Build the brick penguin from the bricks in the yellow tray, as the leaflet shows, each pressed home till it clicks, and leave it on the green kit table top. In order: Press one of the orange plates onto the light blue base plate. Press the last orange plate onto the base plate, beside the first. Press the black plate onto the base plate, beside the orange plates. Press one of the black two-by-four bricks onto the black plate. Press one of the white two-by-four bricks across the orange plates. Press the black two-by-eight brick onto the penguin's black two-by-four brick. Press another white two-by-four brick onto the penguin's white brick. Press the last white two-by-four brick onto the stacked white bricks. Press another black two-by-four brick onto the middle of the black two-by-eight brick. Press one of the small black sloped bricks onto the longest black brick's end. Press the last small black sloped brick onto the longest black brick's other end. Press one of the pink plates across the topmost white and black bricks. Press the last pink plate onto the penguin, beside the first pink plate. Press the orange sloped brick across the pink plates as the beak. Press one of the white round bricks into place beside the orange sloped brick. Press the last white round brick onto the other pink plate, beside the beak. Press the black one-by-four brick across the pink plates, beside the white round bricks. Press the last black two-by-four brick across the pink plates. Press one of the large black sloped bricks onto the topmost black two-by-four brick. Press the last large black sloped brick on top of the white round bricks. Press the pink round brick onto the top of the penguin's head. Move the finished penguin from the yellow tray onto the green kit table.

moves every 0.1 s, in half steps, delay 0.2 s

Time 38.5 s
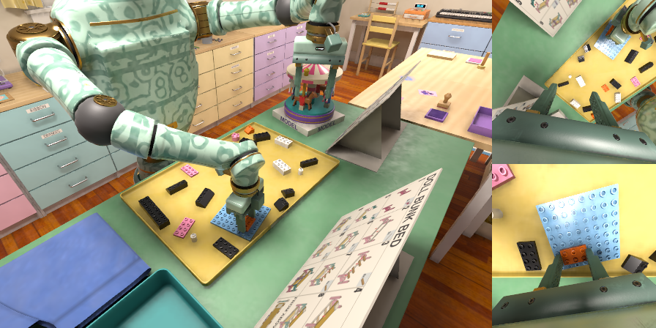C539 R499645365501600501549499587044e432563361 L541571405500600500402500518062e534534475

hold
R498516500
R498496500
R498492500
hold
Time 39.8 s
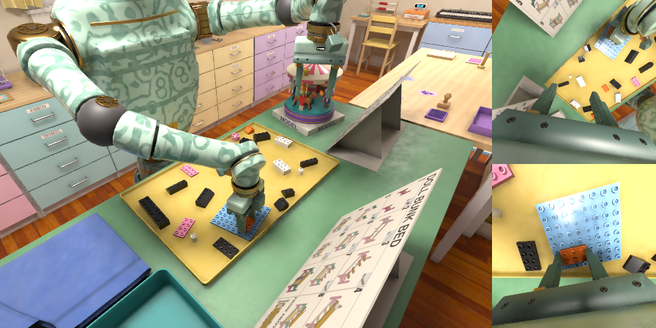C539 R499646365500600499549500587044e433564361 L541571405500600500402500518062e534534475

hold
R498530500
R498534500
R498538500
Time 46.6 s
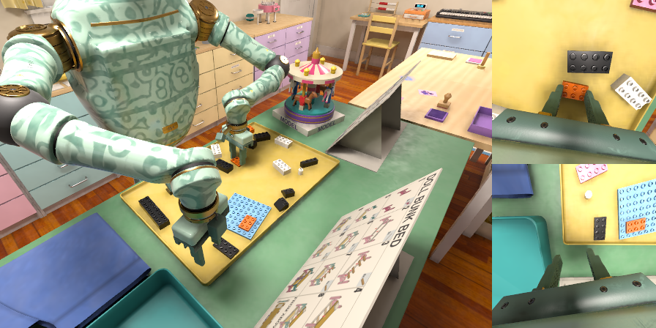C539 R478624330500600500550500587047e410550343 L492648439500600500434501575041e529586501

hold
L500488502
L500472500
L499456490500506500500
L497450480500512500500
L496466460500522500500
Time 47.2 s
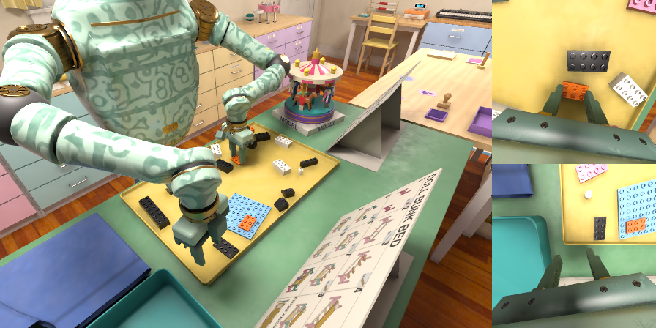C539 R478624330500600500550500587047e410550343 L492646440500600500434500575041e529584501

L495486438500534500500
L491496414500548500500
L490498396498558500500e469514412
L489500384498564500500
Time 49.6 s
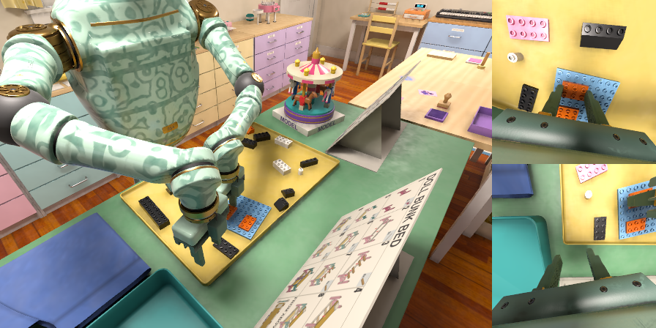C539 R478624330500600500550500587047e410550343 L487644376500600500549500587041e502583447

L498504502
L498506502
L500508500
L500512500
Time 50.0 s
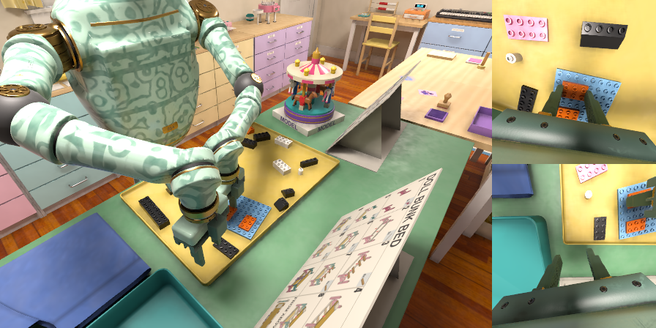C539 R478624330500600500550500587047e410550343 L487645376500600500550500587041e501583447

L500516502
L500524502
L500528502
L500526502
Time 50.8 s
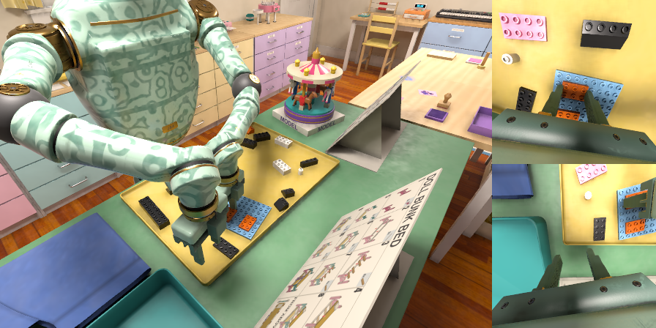C539 R478624330500600500550500587047e410550343 L487646376500600500550500586041e500584446

L500498502
hold
L498498502
hold
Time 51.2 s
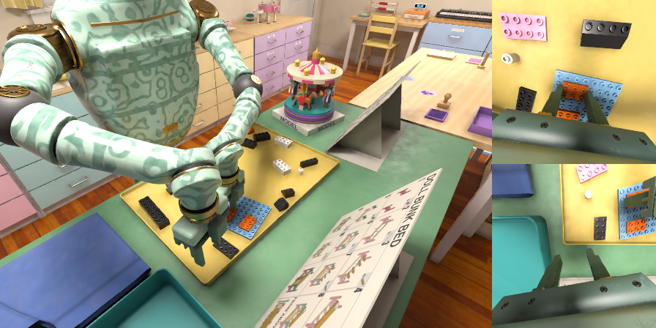C539 R478624329500600500550500587047e410550343 L487646376500600500550500586041e501584447

hold
hold
Le510480493
Le518466491
L500498500e517462489
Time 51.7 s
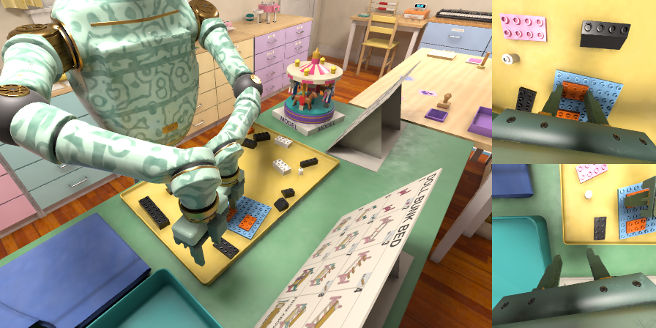C539 R478624330500600500550500587047e410550343 L487646376500600500550500586041e501584447

Le514470491
hold
hold
hold
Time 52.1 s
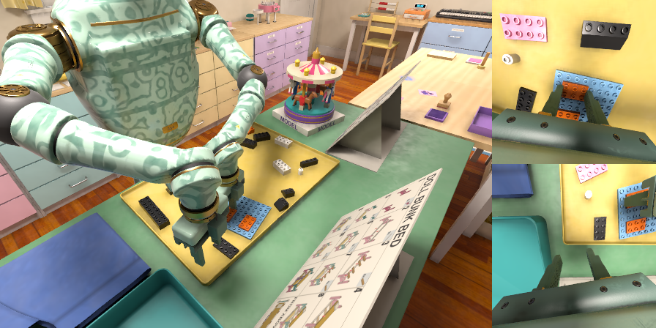C539 R478624330500600500550500587047e410550343 L487646376500600500550500587041e504577445

L500500502500500500510
L500498502
L500484500
R500500502 L500468502
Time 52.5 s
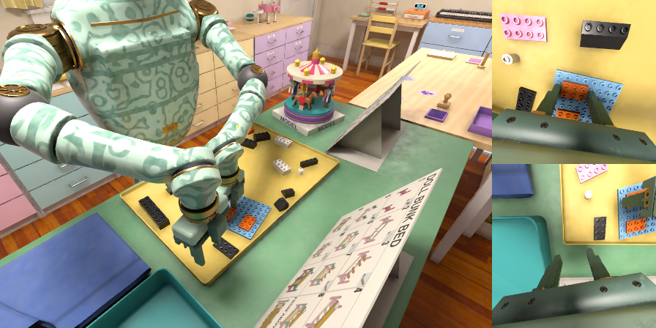C539 R478624330500600500550500587047e410550343 L487646376500600500550500587051e504576445

R502504508500502500500 L501462510
R507512518500506500500 L503466522
R512524533500508500500 L506480542
R517534547500510500500e521508511 L509492560
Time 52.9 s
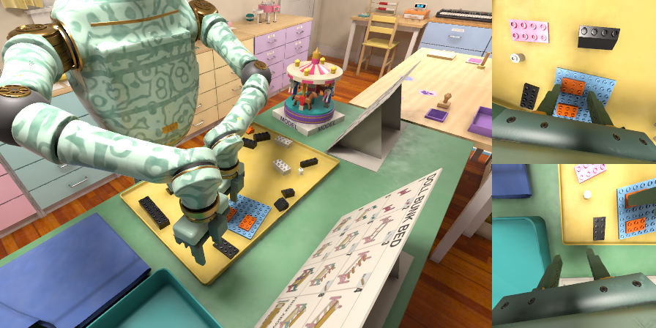C539 R479625331500600500551500586047e411551343 L487640377500600500550500587051e507574446

R521544559500514500500 L515498583502500500500
R522550565500516500500 L518500603502500500492
R517550557500512500500 L521502619
R514540541500508500500 L521500629
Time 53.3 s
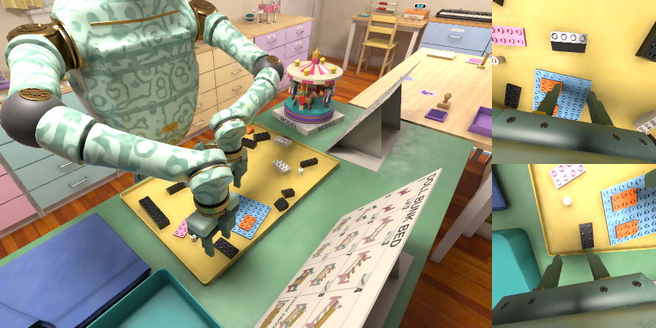C539 R483634341500600500559500581047e415553346 L489638392500600500550500587047e517573455

R507526524500506500500 L521500631502498500500
R503516510 L521500631
R500508502 L522502633
L522502633
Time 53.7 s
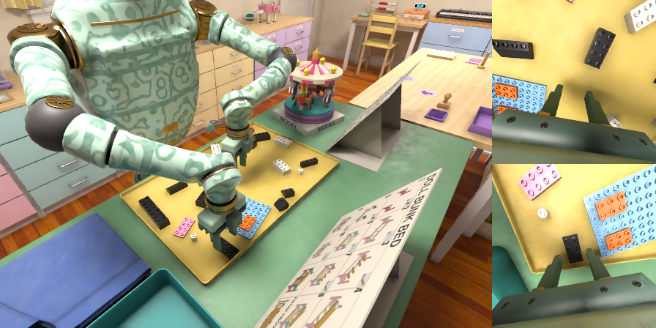C539 R485641348499600500563500577047e420558349 L494638419501600499549501587043e530573477

L521500629
L521500625502498500500
L518502611
L515502595
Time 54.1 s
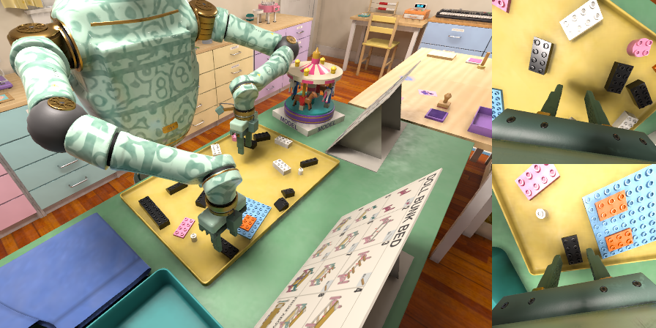C539 R485642349500600500563500577047e420558350 L499638446500600499549500587043e536570504

L512506573
L507512552
L504516528
L503516512
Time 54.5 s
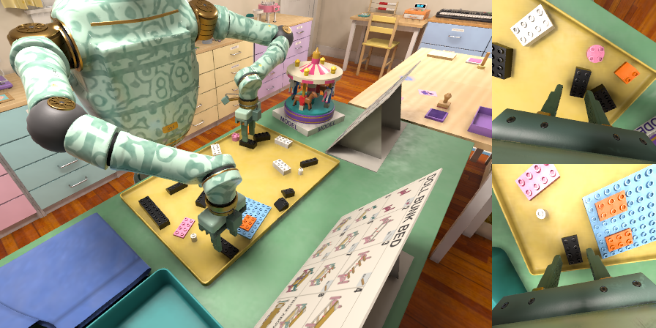C539 R485642349500600500563500577047e420558350 L502639465500600500548500587043e533566526

L502510504
hold
L498500502
hold
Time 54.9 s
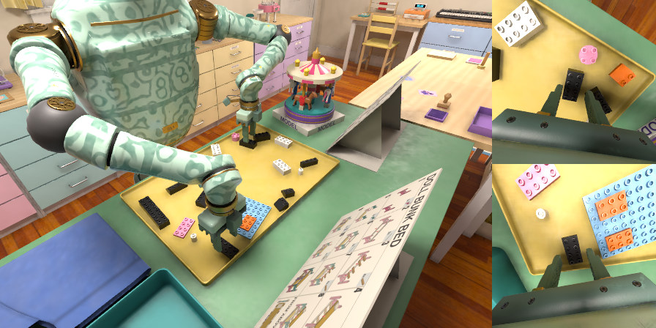C539 R485642348500600500563500577047e420558350 L502642467500600500549500587043e532566530

hold
hold
R498510500
R496520498
R496522498
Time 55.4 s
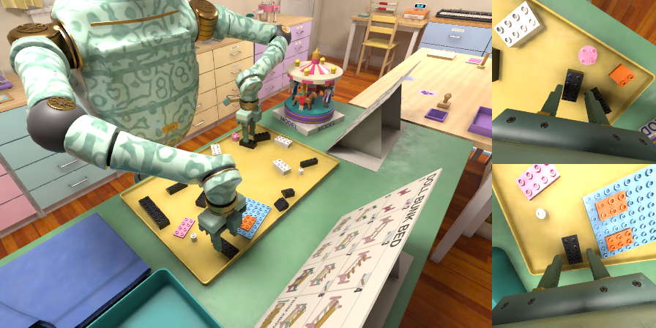C539 R485642348500600500563500577047e420558350 L502642468500600500548500587043e532566530

R498516498
R500510500
R500504500
hold
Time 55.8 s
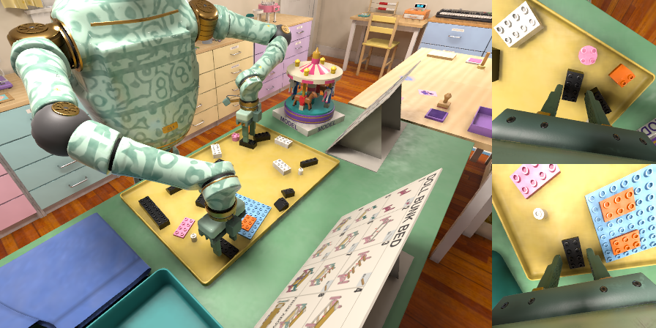C539 R485646348500600500563500577047e420561350 L502642467500600500548500587043e532566530

hold
R500500502500500498480
hold
hold
R498498500
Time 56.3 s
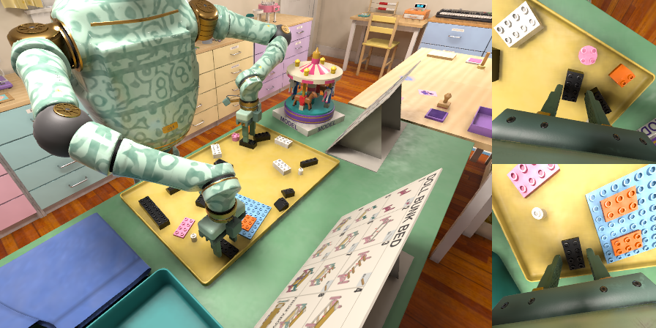C539 R485647348500600500563500577036e420562350 L502642467500600500548500587043e532566530

R498500500
R500506500
R500508500500500500473
hold
hold
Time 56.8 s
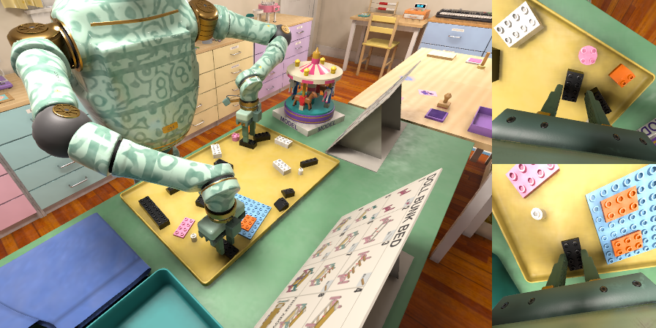C539 R485648348500600500563500577027e420562350 L502642467501600500548500587043e532566530

hold
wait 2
R503490512500498500500
R510472530500496500500
R521448555500492500500
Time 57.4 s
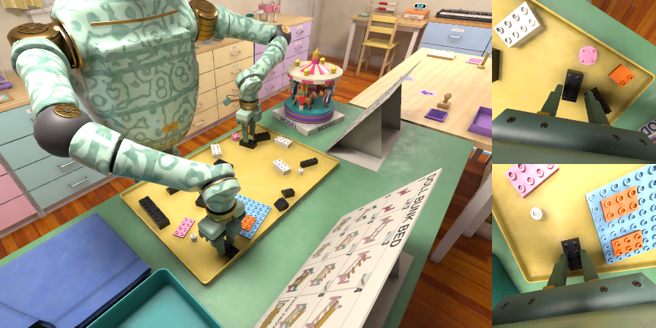C539 R485648348500600500563500577024e420562351 L502642468500600500548500587043e532566530

R530440578500488502500
R540460598500486502500e548472529
R542490604500486500500e554490541
R535516590500486500500
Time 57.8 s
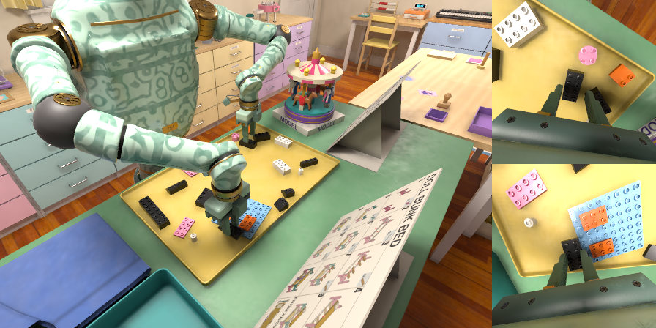C539 R488640357501600500560500580024e423556352 L502642467501600500548500587043e532566530

R526528567502490500500
R514530539502494498500
R507520516500498498500
R500510506
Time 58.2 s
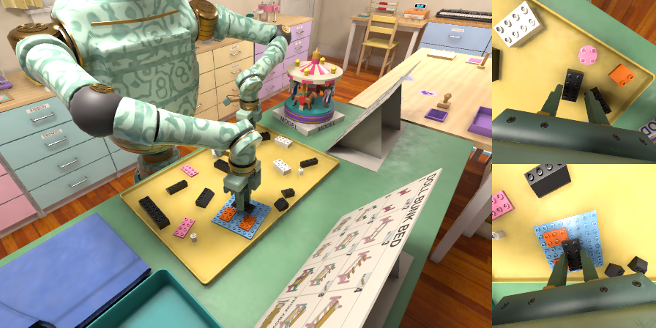C539 R497640378499600500551501586024e434558361 L502642468500600500548500587043e532566530

hold
hold
R500500498
hold
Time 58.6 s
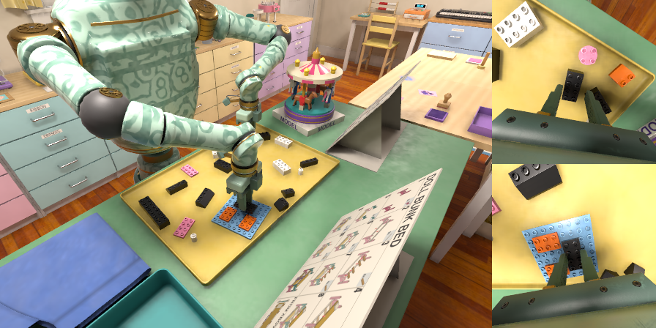C539 R498643380500600500550500587024e435560362 L502642467500600500548500587043e532566530

hold
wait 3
R498502500 L496510498
R498504500500498500500 L494520496
R496504498 L496522496
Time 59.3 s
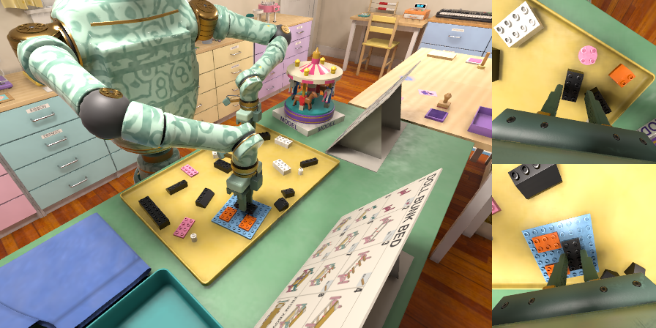C539 R498644380500600500550500587024e435560362 L502642468500600500548500587043e532566530

R496502496 L498520500
L498512502
R498500498 L498504500500500502460
R500502498 L500500498500500500460
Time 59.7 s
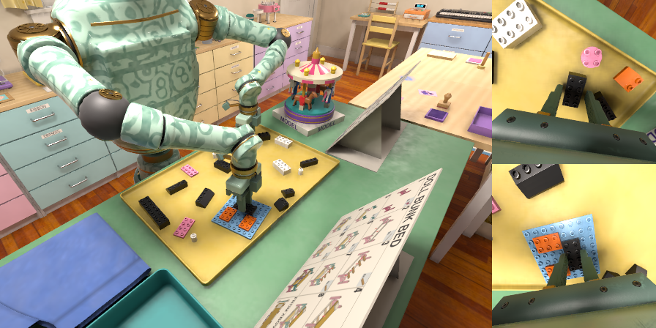C539 R498644380500600500549500587024e434560362 L501646467500600500549500587043e532569528

R500504500 L500500500500500500460
R498512502 L500500500500500500490
R498518502 L500500500500500500490
R498524502 L500500500500500500490
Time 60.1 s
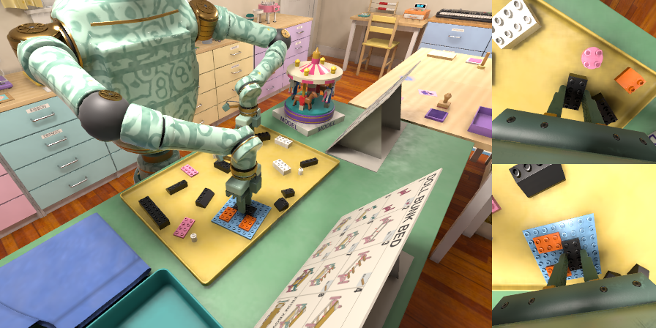C539 R497645379500600500549500587024e434561362 L501647467500600500549500587030e532569528

R498532502
R498528502
hold
hold
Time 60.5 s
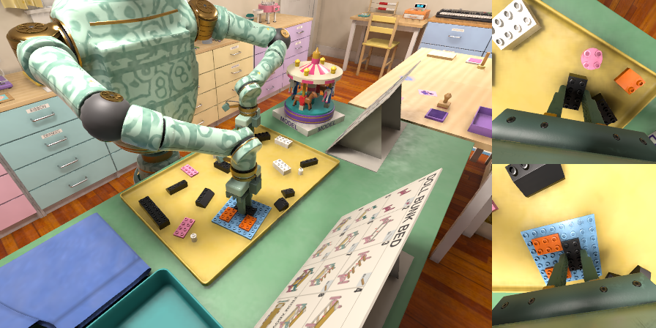C539 R497646379500600499549501587025e434562363 L501647467500600500549500587031e532569528

hold
hold
L504500498
L506502496
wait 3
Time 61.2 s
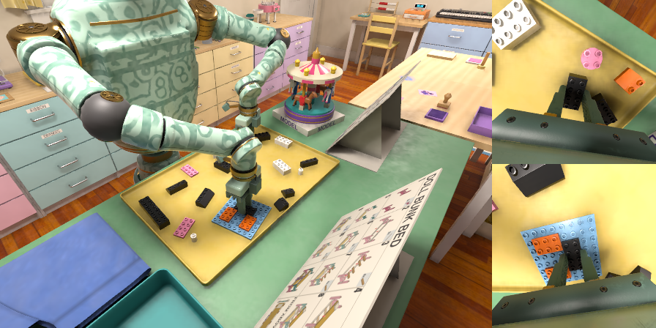C539 R497646379500600499549501587025e435562363 L501647467500600500549500587031e532569528

R498514502
R498502500502500500511
R498500502
R498500502
hold
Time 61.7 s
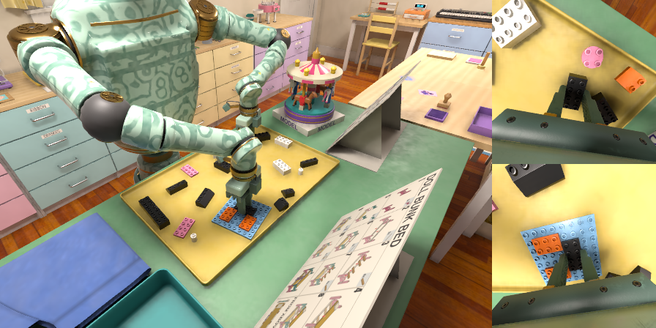C539 R497646379500600499549501587027e434562362 L502647467500600500548500587031e532569528

R500496500
R500484500
R498470500 L500498500
R490464499500502500500 L500486492
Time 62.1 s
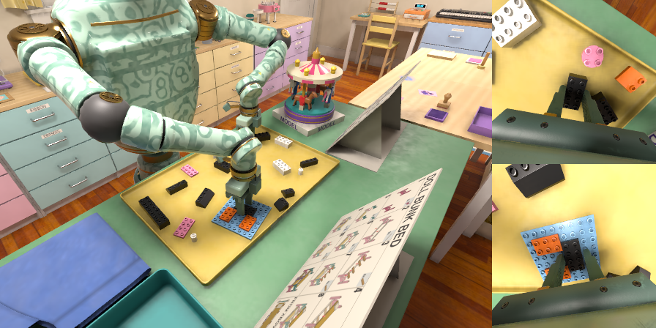C539 R497646379500600500549500587036e434562362 L502647467500600500549500587031e532569528

R478468499500504502500 L499470478
R456480498500506502500 L495464454
R436492498500508500503e460474460 L496464432
R412500497500512500500e443474451 L497478406
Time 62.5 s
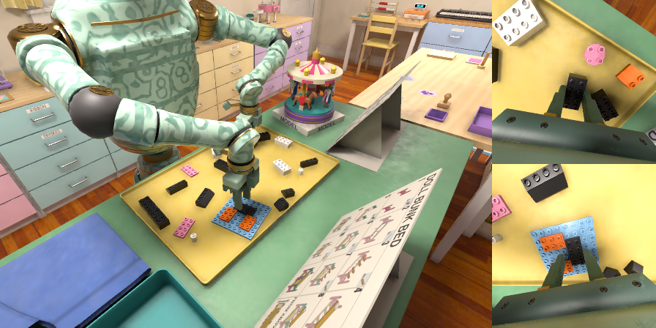C539 R495639379500600500551500586036e432557359 L502644464500600500548500588031e533568526

R392502496500514500500e431476448 L496492386
R380500495502516502500 L495498372
R372500495502518502500 L494500364498502500500
R370500495500518502500 L494500362
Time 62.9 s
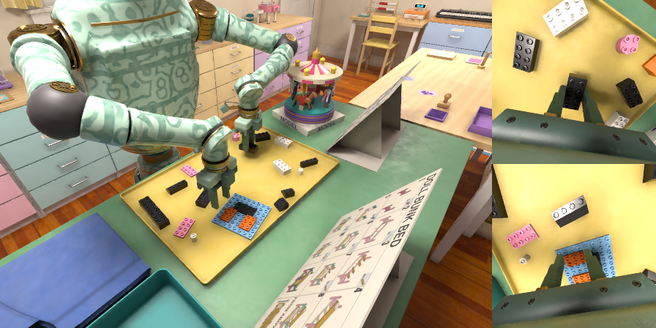C539 R480638379501600499556500583039e421551349 L501639449500600501549499587031e536570507

R372500497500516502500 L494500360
R386500496500514502500 L496500362
R400502498500514502500 L496500364
R424508498500512502500 L497500380
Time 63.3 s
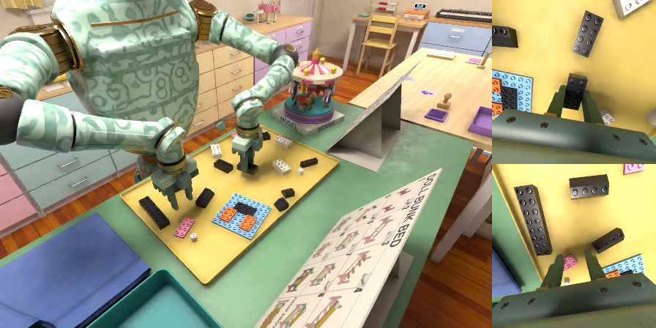C539 R450638378501600500567500574039e401548340 L500639416499600501549499587031e531572479

R446512499500508502500e448518495 L496500398
R468516500e464526498 L500500424
R484516501e482524501 L501502446
R496510500 L502508470
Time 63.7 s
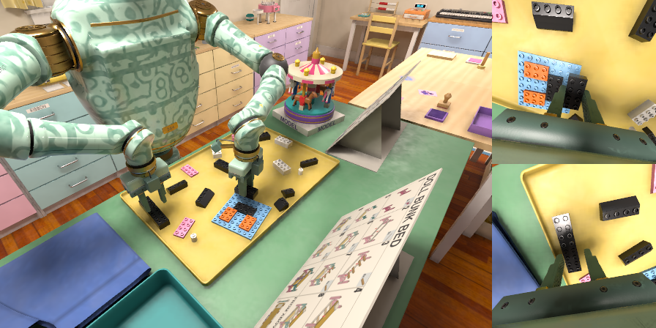C539 R434640377500600500573500568039e386550337 L499639390499600501549499587031e520573458

L501512488
R500500502 L500510498
L500504500
hold
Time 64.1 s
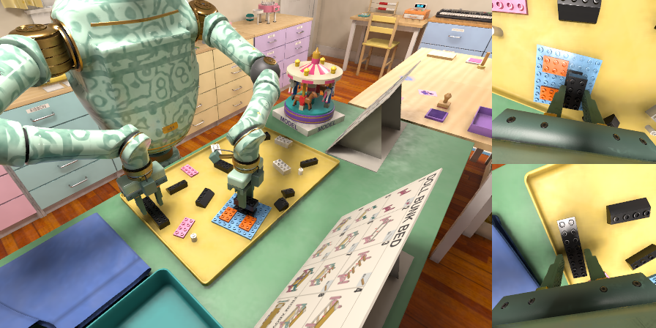C539 R432642377500600500573500568039e383553337 L499641382500600500549500587031e514573451

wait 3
L498498502
hold
L498498502
hold
